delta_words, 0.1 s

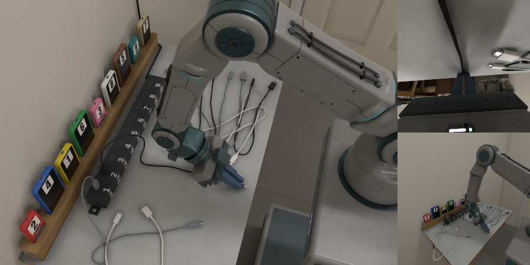R 88 875 481, 68 71 -20, 28 0 96, 7. Base. Camera 891, 0 81 58, 100 1 0

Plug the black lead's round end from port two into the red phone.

R left 5 up 19 away 1 tipaway 0 close 7 B500500500
